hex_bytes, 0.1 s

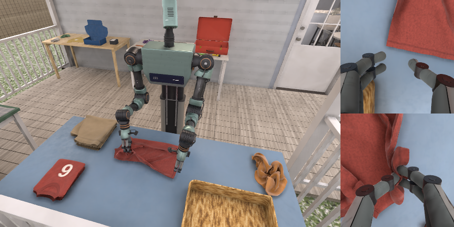R -259 892 812, 10 92 -37, -20 -34 -92, 0, tips 0 -3 145, 12 7 147, -12 9 145. L 55 888 683, -17 99 -2, 20 5 98, 38, tips 0 28 146, 12 -27 147, -12 -27 147. Base. Camera 1761, 1 59 81, 100 -1 0

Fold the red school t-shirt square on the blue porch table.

80D7877D678B8217E9FFF800800800800800800800800800800800800800800800B44800800800800800800800800800800800800
